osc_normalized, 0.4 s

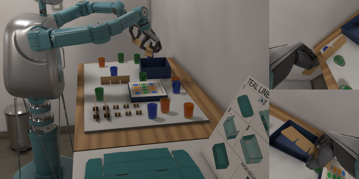R 634 -116 158, -27 18 -95, 93 -20 -30, 25, tips 17 19 107, 16 73 108, 6 45 64. L 611 255 163, -1 0 -100, -100 -10 1, 0, tips 16 -40 124, 21 -53 125, 5 -53 125. Base. Camera 317 -1926 613, 12 93 -34, 99 -14 -3

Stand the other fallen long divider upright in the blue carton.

[-0.120, -0.220, 0.035, 0.201, 0.247, -0.102, 0.81, 0.000, 0.000, 0.000, 0.000, 0.000, 0.000, 0.000, 0.000, 0.000, 0.050, -0.407, -0.033, 0.009, -0.027, -0.028, 1.00, 0.000, 0.000, 0.000, 0.000, 0.000, 0.000, 0.000, 0.000, 0.000, 0.000, 0.000, 0.000]
